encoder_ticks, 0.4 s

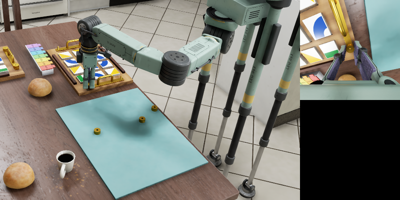R joints -28 93 85 100 86 94 129, 701 -192 45, 0 0 -100, 36 93 0, 22. Torso joints 573. Base. Camera 1369 1022 986, -51 -63 -59, -82 57 11
1725,3107,3019,3191,3028,3118,3511,22,573,0,0,2048

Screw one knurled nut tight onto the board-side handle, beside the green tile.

1725,3107,3019,3191,3028,3118,3519,37,573,0,0,2048
